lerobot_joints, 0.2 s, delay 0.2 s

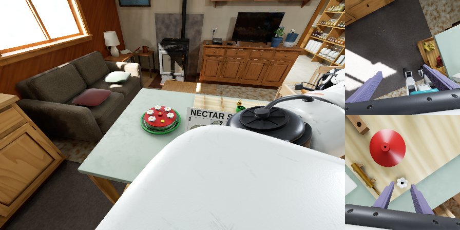R joints 68 136 -124 53 -43 65 -70, -205 -744 68, 0 -1 -100, -49 -87 0, 52. L joints 145 24 -124 74 -42 99 -141, 464 177 409, 0 0 -100, 0 -100 0, 128. Torso joints 398. Base. Head -62 40. Camera 110 -75 526, 36 -68 -64, -88 -47 0
{"right_j1.pos": 67.9, "right_j2.pos": 135.7, "right_j3.pos": -123.9, "right_j4.pos": 52.8, "right_j5.pos": -43.3, "right_j6.pos": 64.6, "right_j7.pos": -69.8, "right_grip.pos": 40, "left_j1.pos": 144.9, "left_j2.pos": 23.6, "left_j3.pos": -124.0, "left_j4.pos": 73.6, "left_j5.pos": -41.9, "left_j6.pos": 99.4, "left_j7.pos": -141.3, "left_grip.pos": 100, "t1.pos": 397.5, "forward.pos": 0.0, "left.pos": 0.0, "turn_left.pos": 0.0, "pan.pos": -62.0, "tilt.pos": 40.0}

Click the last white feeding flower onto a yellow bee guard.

{"right_j1.pos": 68.4, "right_j2.pos": 135.5, "right_j3.pos": -124.5, "right_j4.pos": 53.0, "right_j5.pos": -43.5, "right_j6.pos": 63.9, "right_j7.pos": -69.5, "right_grip.pos": 40, "left_j1.pos": 144.9, "left_j2.pos": 23.5, "left_j3.pos": -124.0, "left_j4.pos": 73.6, "left_j5.pos": -41.9, "left_j6.pos": 99.4, "left_j7.pos": -141.3, "left_grip.pos": 100, "t1.pos": 397.5, "forward.pos": -0.1, "left.pos": 0.0, "turn_left.pos": 0.0, "pan.pos": -61.9, "tilt.pos": 39.9}
